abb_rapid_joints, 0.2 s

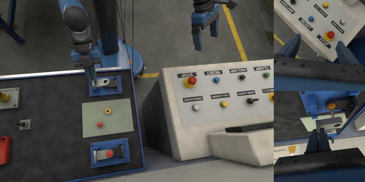R joints -1 -13 128 -8 -74 10, 480 -234 107, 64 -11 -76, 16 99 -1, 7. L joints -4 0 132 -15 -95 -163, 511 244 193, 61 22 -76, 34 -94 0, 94. Torso joints 835. Base. Camera 721 -206 676, -23 20 -95, 39 92 10
T_ROB_R: MoveAbsJ [-1.5,-13.4,127.9,-7.6,-74.4,9.9], vmax, fine, tool0;
T_ROB_R: g_MoveTo 7.0;
T_ROB_L: MoveAbsJ [-4.1,0.1,132.5,-15.3,-94.8,-162.6], vmax, fine, tool0;
T_ROB_L: g_MoveTo 94.0;
Set_torso [835.3];
Set_base [0.0,0.0,0.0];

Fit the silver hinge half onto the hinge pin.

T_ROB_R: MoveAbsJ [-3.5,-15.0,128.9,-12.1,-74.7,16.7], vmax, fine, tool0;
T_ROB_R: g_MoveTo 0.0;
Set_base [0.0,0.1,0.0];
